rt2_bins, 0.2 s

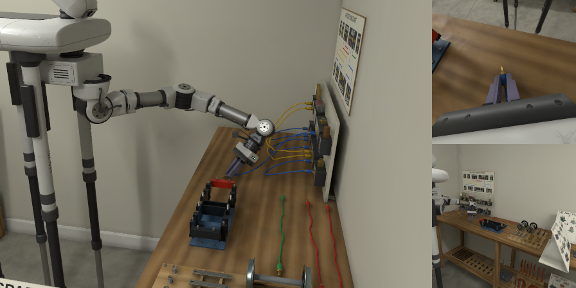R 732 104 29, -55 -32 -78, -52 85 2, 12. Base. Camera 891 -1310 717, -14 92 -37, 98 17 4

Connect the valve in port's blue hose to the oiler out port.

0 135 128 139 136 116 148 255 128 128 128
